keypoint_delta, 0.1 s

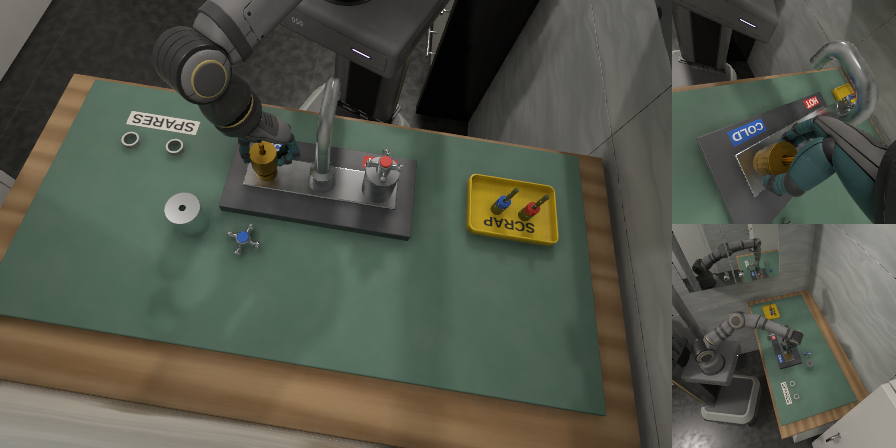R -88 533 337, -26 96 -5, 95 27 17, 38, tips 11 15 104, 20 65 105, 6 66 105. Base. Camera 616, 5 92 39, 100 -5 0

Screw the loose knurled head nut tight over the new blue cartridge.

R497500480524505568488497511t503519496i499491499m500490498 B500500500
